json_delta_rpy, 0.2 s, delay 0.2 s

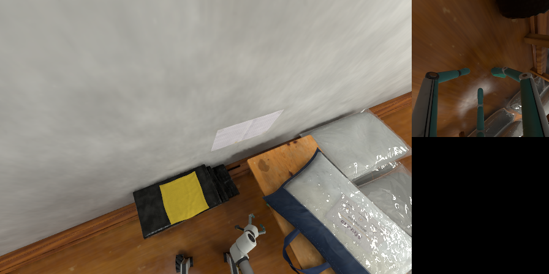R 393 -324 157, 26 -41 -87, 50 -71 49, 60, tips 0 -36 200, 31 18 200, -31 18 199. Base. Head -6 66. Camera 432 -11 1515, 41 -4 -91, -10 -99 0

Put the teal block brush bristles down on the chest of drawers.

{"arm": {"position": {"x": 4.3, "y": -0.8, "z": -7.5}, "rotation": {"roll": 0.0, "pitch": -0.6, "yaw": 0.0}}}
